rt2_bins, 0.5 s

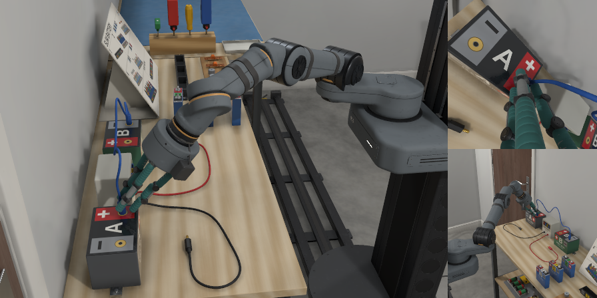R 763 287 124, 60 -3 -80, 80 -1 60, 26. Base. Camera 666 1132 777, -11 -84 -53, -99 12 1

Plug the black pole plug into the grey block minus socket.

0 105 128 159 128 127 128 193 128 128 128
